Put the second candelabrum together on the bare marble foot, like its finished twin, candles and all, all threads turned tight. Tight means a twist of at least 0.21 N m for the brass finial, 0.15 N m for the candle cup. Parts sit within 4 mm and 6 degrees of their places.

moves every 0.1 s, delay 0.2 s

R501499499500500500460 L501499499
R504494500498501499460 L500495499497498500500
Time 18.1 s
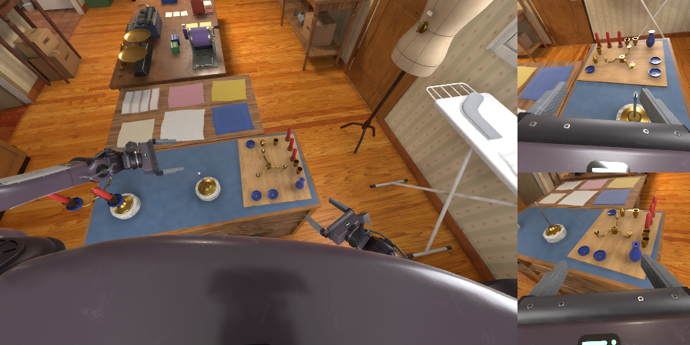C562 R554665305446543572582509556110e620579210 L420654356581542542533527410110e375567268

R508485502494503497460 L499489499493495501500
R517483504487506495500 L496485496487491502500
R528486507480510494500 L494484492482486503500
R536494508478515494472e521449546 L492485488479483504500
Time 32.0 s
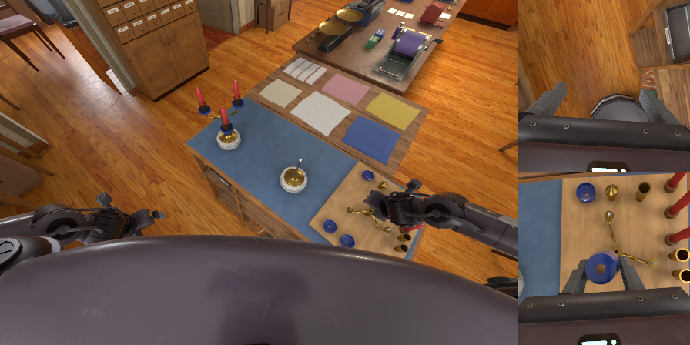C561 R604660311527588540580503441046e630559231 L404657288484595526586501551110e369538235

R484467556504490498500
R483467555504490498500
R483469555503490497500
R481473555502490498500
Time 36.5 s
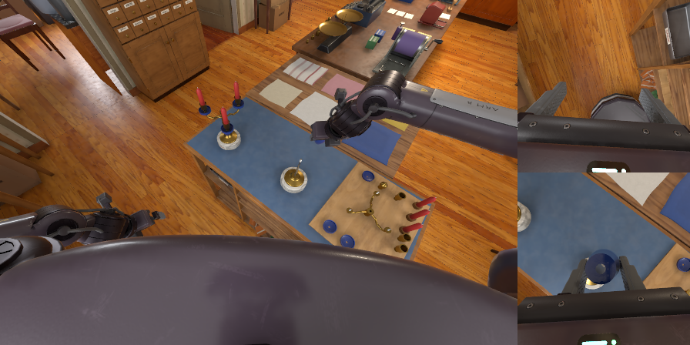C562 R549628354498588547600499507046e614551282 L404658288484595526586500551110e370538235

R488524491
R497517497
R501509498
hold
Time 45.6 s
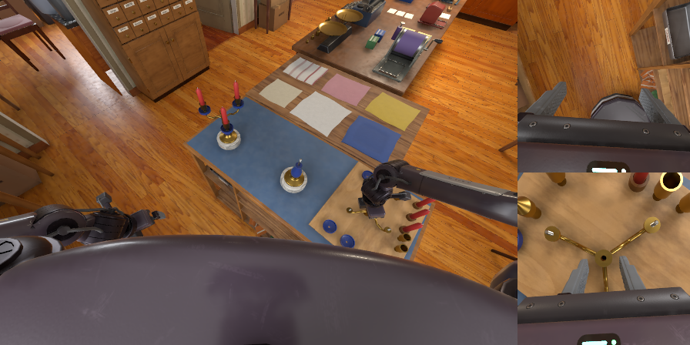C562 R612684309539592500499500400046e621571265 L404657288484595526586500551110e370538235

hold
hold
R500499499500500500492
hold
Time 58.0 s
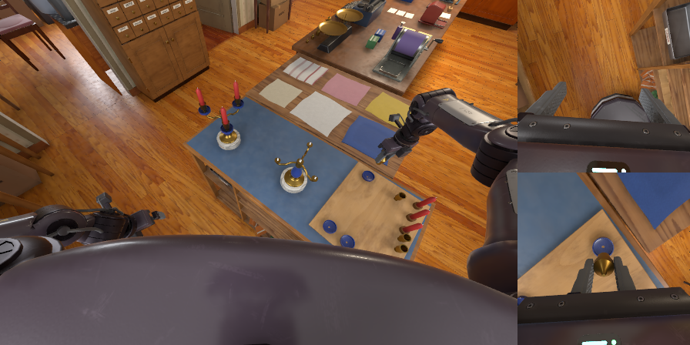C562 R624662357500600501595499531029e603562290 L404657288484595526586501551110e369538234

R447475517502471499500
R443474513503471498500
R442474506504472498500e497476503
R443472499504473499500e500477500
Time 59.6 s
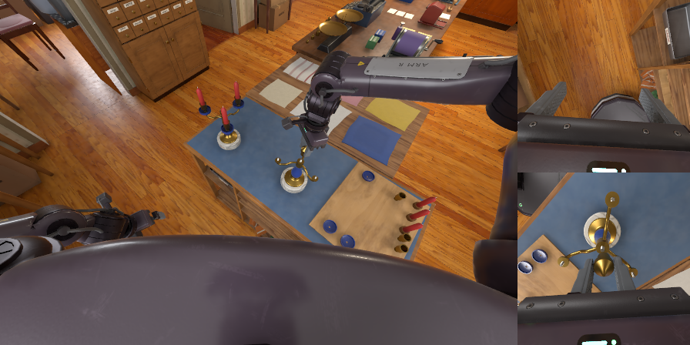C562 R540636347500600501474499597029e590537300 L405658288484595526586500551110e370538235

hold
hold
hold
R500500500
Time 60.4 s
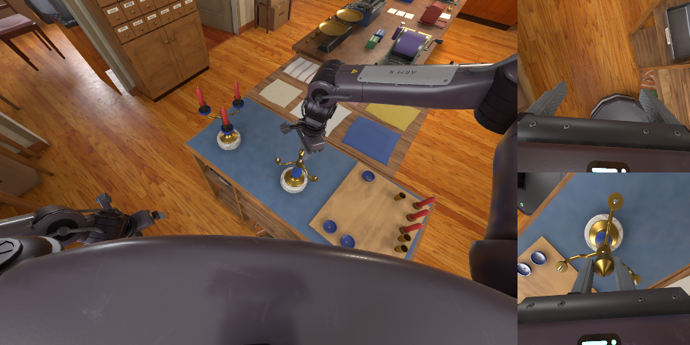C562 R539641347500600500473500596029e589539301 L404658288484595526586500551110e370538234

R501505499
R501505499
R501504499
R501504499
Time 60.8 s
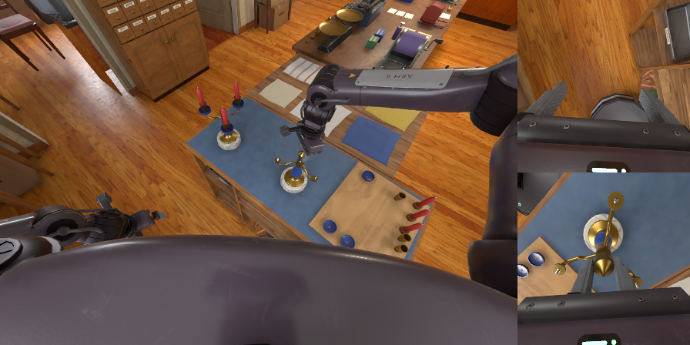C562 R539643347500600500473500596029e588540301 L405658288484595526586500551110e370538234

R501505499
R501504499
R501502499501500499500
hold
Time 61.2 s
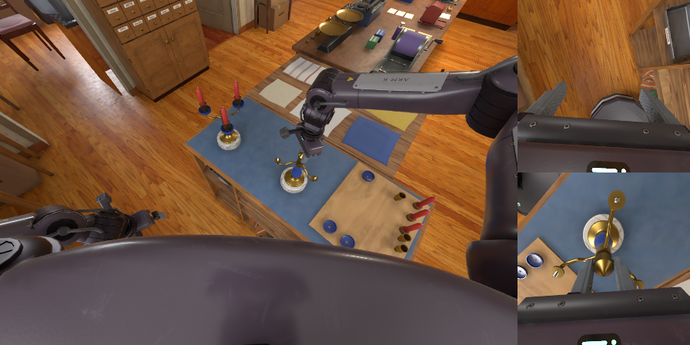C562 R539645347500600500473500596029e588542302 L404658288484595526586500551110e370538235

hold
R501501499500523500500
R501501499500546500500
R501501499500554500500
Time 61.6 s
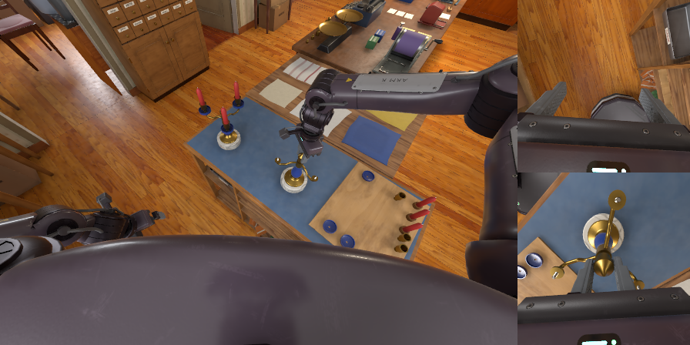C562 R539646347500600501477500597029e588542302 L405658288484595526586500551110e370538235

R501500499500555500500
R501500499500555500500
R501500499500555500500e499504500
R501500499501554500500e498499502
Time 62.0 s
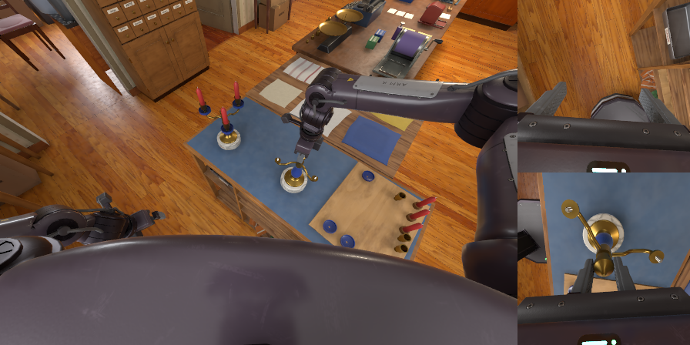C562 R539646347501600500555500583029e589547301 L404658288484595526586500551110e370538235

R501500498500554500500e498499502
R501500498500555500500
R500500498500554500500e498500502
R500500498500554500500
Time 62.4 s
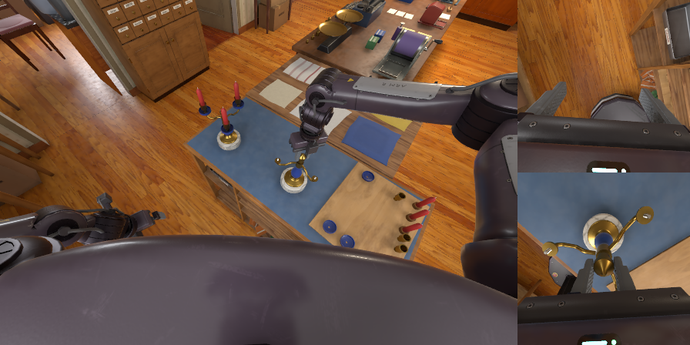C562 R539646347501600500599499516029e589549301 L405658288484595526586500551110e370538235

R500500498500554500500e498500502
R500500498500554500500e498500502
R500500498500554500500e498499502
R500500498500555500500
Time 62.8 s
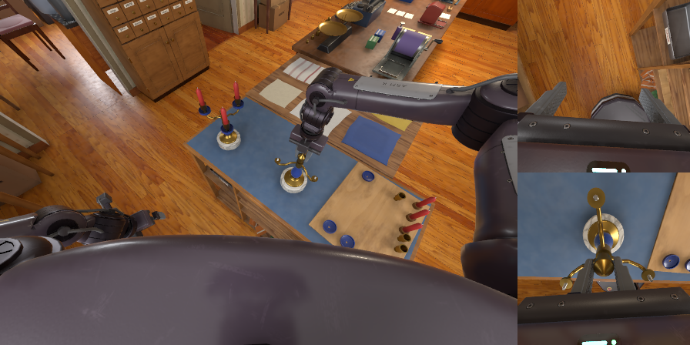C562 R539646347500600499579499438029e589549301 L404658288484595526586500551110e370538235

R499500498500555500500e499501500
R499500499500554500500e497500502
R499500499500554500500e498502501
R499500499500554501500e500502501
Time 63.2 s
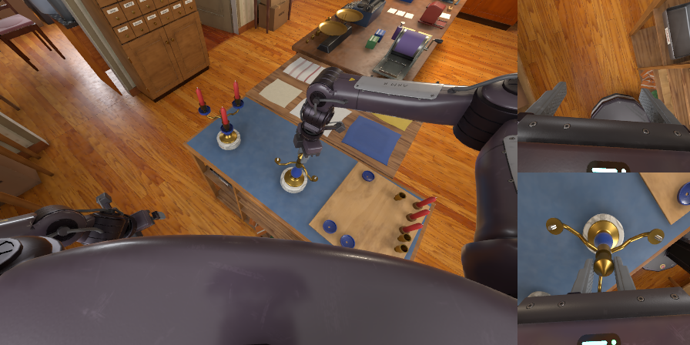C562 R539645347500600499507499400029e590548301 L404657288484595526586501551110e370537234

R499500499500554501500e500501501
R499500499500554501500e500501501
R499500500501555501500
R499499500501555500500e499502501
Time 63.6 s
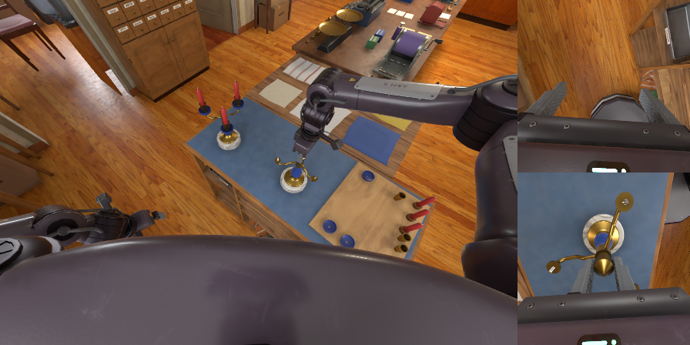C562 R539646347500600499432499427029e590549301 L404658288484595526586500551110e370538235

R500500500500551501510
R500500500500532501500
R500500500501512500500
hold
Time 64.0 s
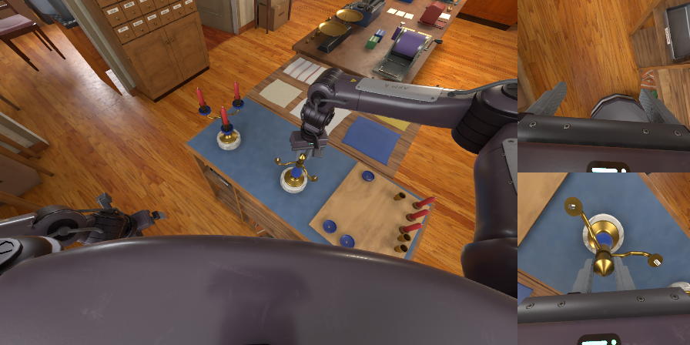C562 R539646347499600500400499494029e591551301 L404658288484595526586500551110e370538235

hold
R501499499
hold
hold
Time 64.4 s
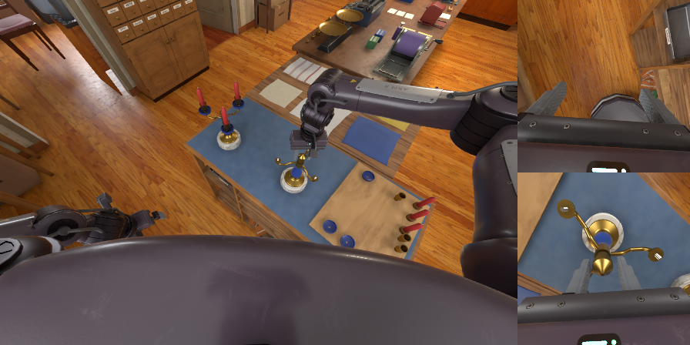C562 R539646347500600501400500499039e591552300 L405658288484595526586500551110e370538234

hold
hold
R501499499500477500500e496492503
R501499499500454500500
R500499499500446500500
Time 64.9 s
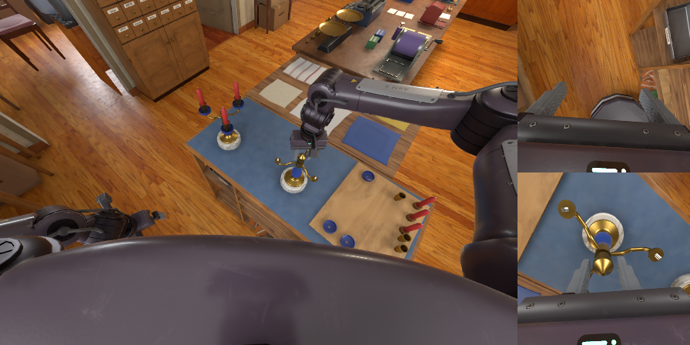C562 R539646347499600501400499499039e591552300 L404658288484595526586500551110e370538235

R501500498500446500500
R501500498500445500500e493487503
R501499499500445500500
R501499499500446500500
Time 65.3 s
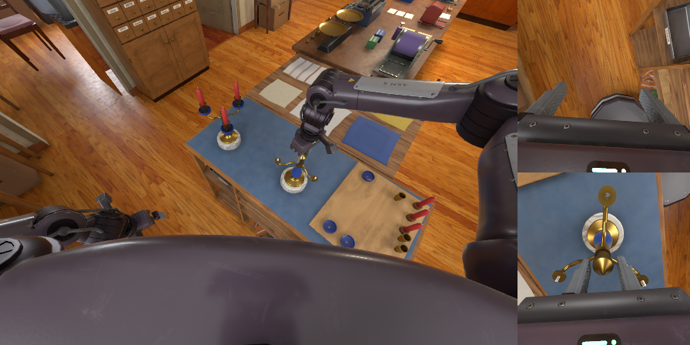C562 R539646347499600500428499430039e590547301 L405658288484595526586500551110e370538235

R501499498500446500500e490487503
R501499499500445500500
R501499499500445500500
R501499499500446500500e496495501
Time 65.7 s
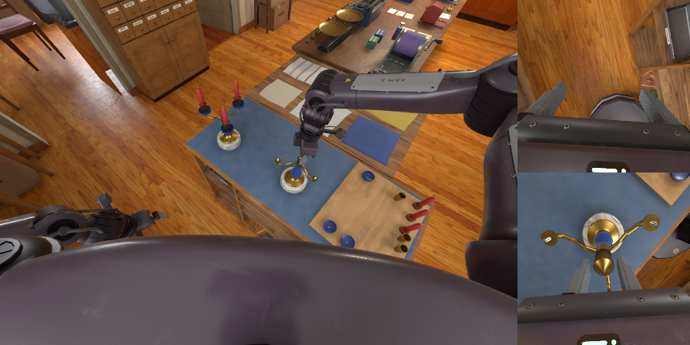C562 R539646347500600499503499400039e586540302 L404658288484595526586501551110e370538234

R501500499500446501500
R501500499500446501500e497498501
R501499499501445500500e498501501
R501499499501445500500e498501501
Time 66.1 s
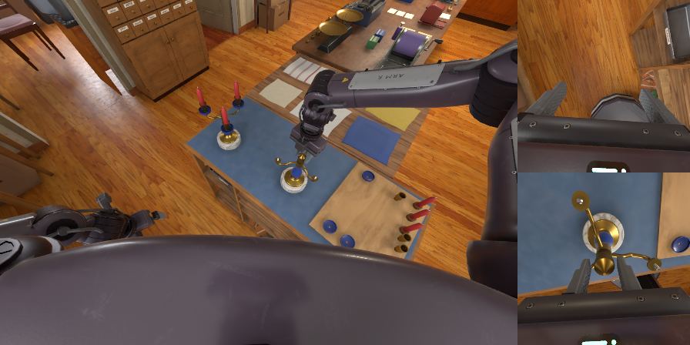C562 R539646347501600499569499428039e584537303 L405658288484595526586500551110e370538234

R501499499500446500500e498501501
R501499499500446500500e499504501
R501500498500445500500e501502500
R501500498500445500500e500500500
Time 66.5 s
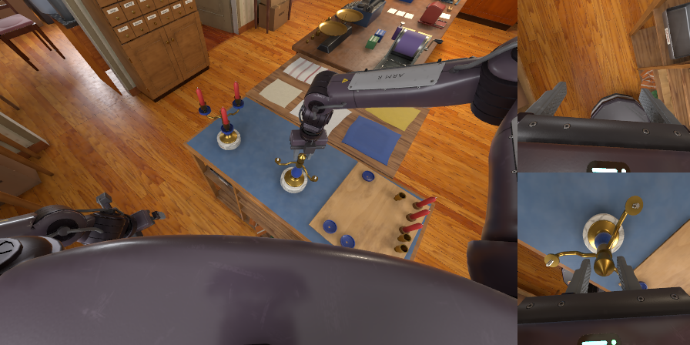C562 R539646347501600500599499512039e584536303 L405658288484595526586500551110e370538234

R501499499500446500500e500500500
R501499499500446500500
R501499499500445500500e500500500
R500499499500445500500e502505500
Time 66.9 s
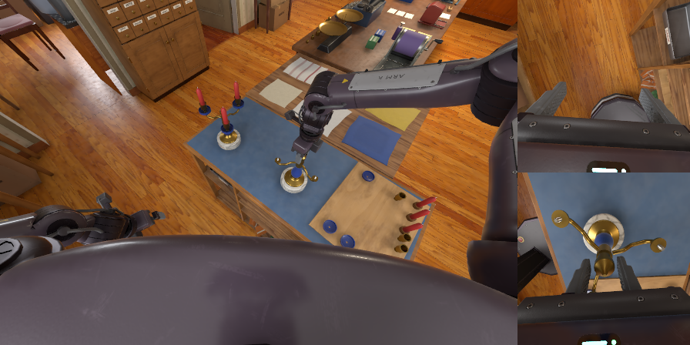C562 R539646347501600500558499582039e584537302 L405658288484595526586500551110e370538234

R501500499500446500500
R502500500500446500500e495493501
R501499499500449500484
R500500498500468500500
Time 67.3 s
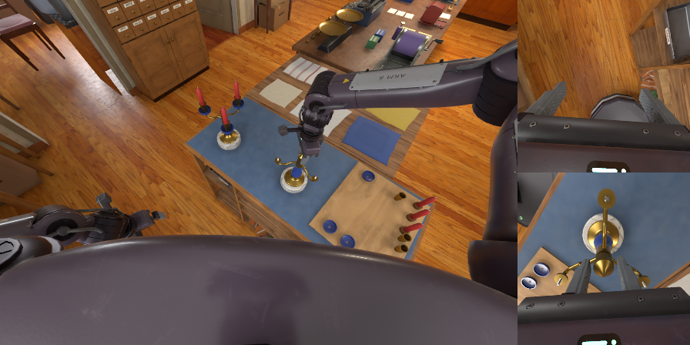C562 R539646347501600501488499599039e584536302 L405657288484595526586500551110e370538234

R500499498500488500500
hold
R501499500
R501499500500500501500
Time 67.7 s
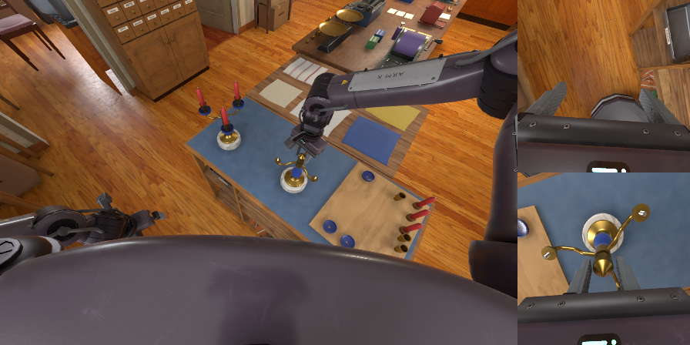C562 R539646347500600501434500575030e583533303 L405658288484595526586500551110e370538235

hold
R501499500500500500490
hold
hold
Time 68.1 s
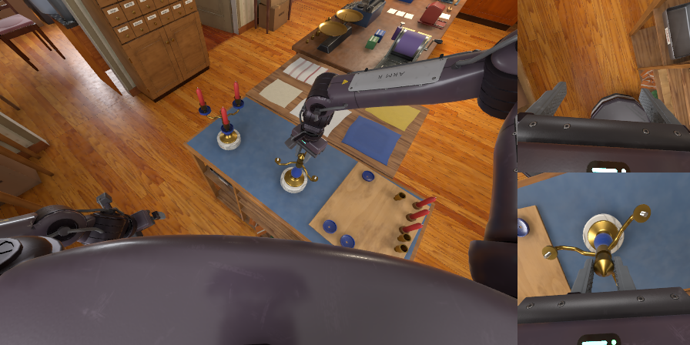C562 R539646347500600500434500575029e583533303 L405658288484595526586500551110e370538235

R501499500501523500500
R501499500501547500500
R501499500500554500500
R501499500500554500500
R501499499500555500500
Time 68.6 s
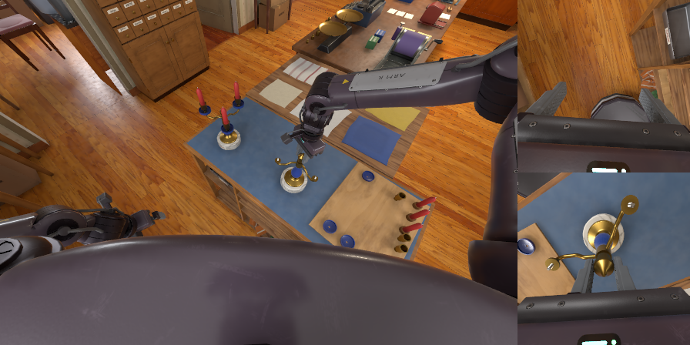C562 R539646347500600501454500589029e585536302 L405658288484595526586500551110e370538235

R501499499501555500500
R501499499500555500500
R501499499500554500500
R501499498501554500500e503511499
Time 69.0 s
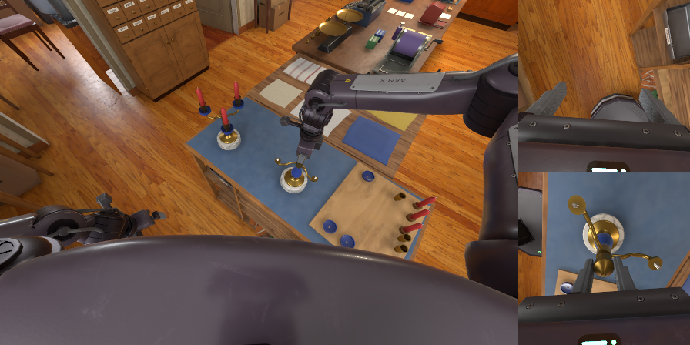C562 R539646347501600500534500594029e588543302 L405658288484595526586500551110e370538234

R501499498500555500500
R501499498500555500500e501509499
R500499498500555500500e498502501
R500499498500554500500
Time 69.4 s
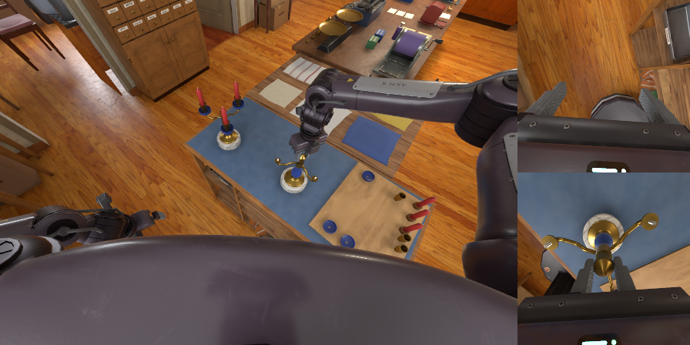C562 R539646347501600500596499528029e589548301 L404658288484595526586500551110e370538234

R500499498500554500500e498501502
R500499498500554500500e498500502
R500499498500554500500e498499502
R499499498500555500500e499502500
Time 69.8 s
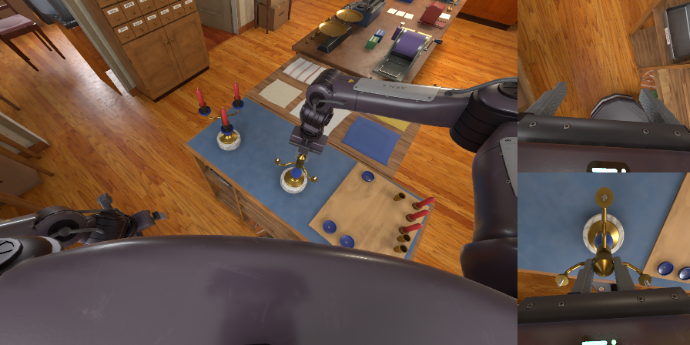C562 R539647347500600499585499448029e589550301 L404658288484595526586500551110e370538235

R499499498500555500500e498500502
R499499499500555500500
R499499499500555500500e498501501
R499499499500554501500e499499502
